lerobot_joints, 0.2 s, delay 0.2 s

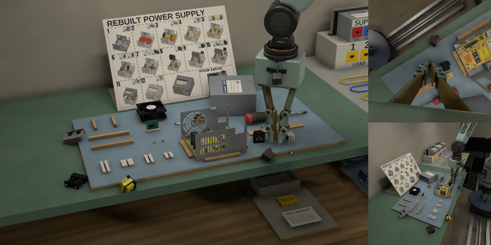R joints -32 39 109 0 32 -83, 648 385 35, 0 0 -100, 91 42 0, 8. Torso joints 67. Base. Camera -236 1515 816, 66 -59 -46, -68 -74 -3
{"j1.pos": -31.9, "j2.pos": 39.1, "j3.pos": 109.4, "j4.pos": 0.0, "j5.pos": 31.6, "j6.pos": -83.2, "grip.pos": 4, "t1.pos": 66.5, "forward.pos": 0.0, "left.pos": 0.0, "turn_left.pos": 0.0}

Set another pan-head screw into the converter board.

{"j1.pos": -31.9, "j2.pos": 38.8, "j3.pos": 109.4, "j4.pos": 0.0, "j5.pos": 31.9, "j6.pos": -83.2, "grip.pos": 3, "t1.pos": 66.6, "forward.pos": 0.1, "left.pos": 0.1, "turn_left.pos": 0.0}
